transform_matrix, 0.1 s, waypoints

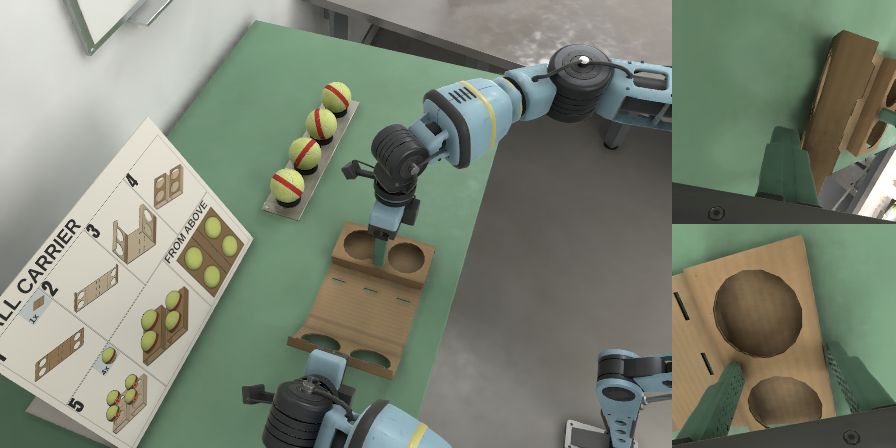R 655 -58 33, 1 14 -99, -10 -98 -14, 70. L 678 210 51, -5 -63 -78, -6 -77 63, 0. Base. Camera 581 549 904, 16 -58 -80, -97 -26 -1
right matrix: 0.995 -0.097 0.013 0.655 -0.098 -0.985 0.143 -0.058 -0.001 -0.144 -0.990 0.033; gripper: 0.070
left matrix: 0.997 -0.062 -0.051 0.678 -0.081 -0.774 -0.629 0.210 -0.001 0.631 -0.776 0.051; gripper: 0.000
base: 0.000 0.000 0.000

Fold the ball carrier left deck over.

right matrix: 0.995 -0.097 0.013 0.655 -0.098 -0.985 0.143 -0.059 -0.001 -0.144 -0.990 0.026
left matrix: 0.997 -0.064 -0.046 0.675 -0.078 -0.777 -0.625 0.178 0.004 0.626 -0.780 0.059; gripper: 0.038
